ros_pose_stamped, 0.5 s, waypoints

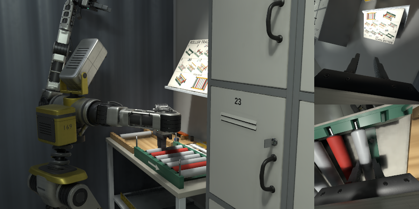R 331 -302 43, 0 0 -100, 43 90 0, 31. L 312 43 757, 40 -87 -28, 88 45 -13, 41. Camera -980 -1346 551, 76 62 -16, 63 -78 -1
right_pose: {position: {x: 0.3308, y: -0.3023, z: 0.0434}, orientation: {x: -0.218, y: -0.976, z: 0.000, w: 0.001}}
right_gripper: {position: 0.0313}
left_pose: {position: {x: 0.3121, y: 0.0432, z: 0.7573}, orientation: {x: 0.384, y: 0.703, z: -0.355, w: 0.482}}
left_gripper: {position: 0.0407}

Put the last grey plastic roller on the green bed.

right_pose: {position: {x: 0.3307, y: -0.3026, z: 0.0544}, orientation: {x: -0.219, y: -0.976, z: -0.001, w: -0.001}}
right_gripper: {position: 0.0423}
left_pose: {position: {x: 0.3120, y: 0.0431, z: 0.7573}, orientation: {x: 0.379, y: 0.706, z: -0.352, w: 0.484}}
